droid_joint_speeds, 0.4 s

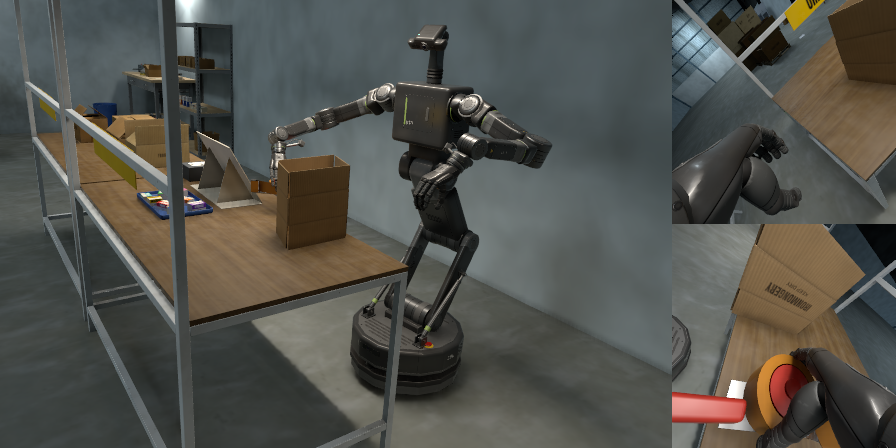R joints 35 63 -44 79 102 -59 -62, 455 -391 888, 0 0 -100, 53 85 0, 96, tips 17 -13 122, 22 113 120, 5 106 126, -12 102 123, -28 105 101. L joints 32 70 -26 92 81 -56 -11, 498 432 1022, 9 -3 -100, -93 35 -9, 52, tips 15 -13 124, 21 -80 125, 4 -80 125, -13 -81 122, -27 -83 109. Torso joints 383. Base. Camera 1774 1423 1491, -63 -70 -32, -75 66 5

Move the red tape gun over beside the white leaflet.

[-0.12, -0.27, 0.00, -0.39, -0.01, 0.10, -0.34, 0.04, 0.000, 0.000, 0.000, 0.000, 0.000, 0.000, 0.000, 0.000, 0.000, 0.000, 0.000, 0.000, 0.000, 0.000, 0.000, 0.00, 0.00, 0.00, 0.00, 0.00, 0.00, 0.00, 0.45, 0.000, 0.000, 0.000, 0.000, 0.000, 0.000, 0.000, 0.000, 0.000, 0.000, 0.000, 0.000, 0.000, 0.000, 0.000, 0.000, 0.000, 0.000, 0.000]
